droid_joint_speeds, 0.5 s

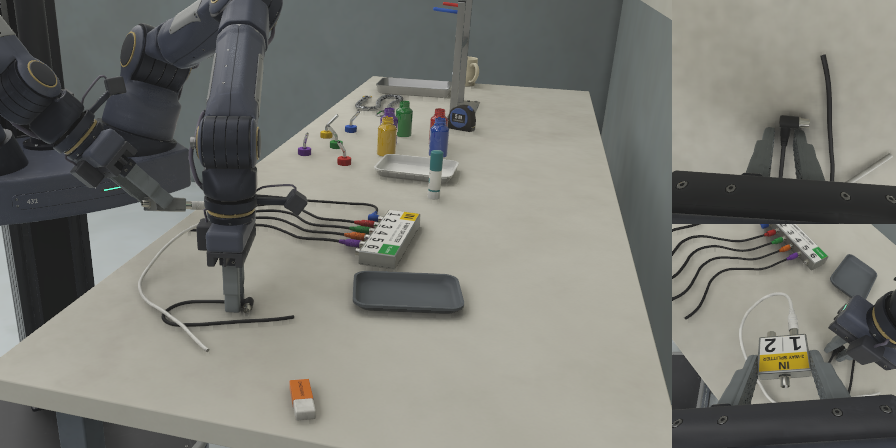R joints -15 38 0 111 56 21 43, 466 36 125, 21 66 -72, 95 3 30, 54. L joints -2 67 17 62 138 -62 86, 608 90 12, 0 0 -100, 80 -60 0, 20. Torso joints 508. Camera 1427 -300 483, -77 52 -37, 56 83 2

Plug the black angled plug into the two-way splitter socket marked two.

[0.00, 0.00, 0.00, 0.00, 0.00, 0.00, 0.00, 0.60, 0.00, 0.01, 0.00, -0.01, 0.00, 0.00, -0.01, 1.00, 0.000]
